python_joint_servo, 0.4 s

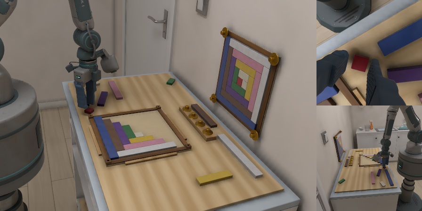R joints -14 29 141 -1 10 62, 359 82 850, 0 0 -100, 72 69 0, 34. Torso joints 200. Base. Camera 172 -997 1446, 35 80 -49, 93 -37 6
arm.servo_j([-0.246, 0.511, 2.455, -0.020, 0.175, 1.075])
arm.gripper.move(0.034)
torso.move(0.200)
base.move(0.000, 0.000, 0.000)

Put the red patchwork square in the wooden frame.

arm.servo_j([-0.241, 0.511, 2.456, -0.019, 0.174, 1.069])
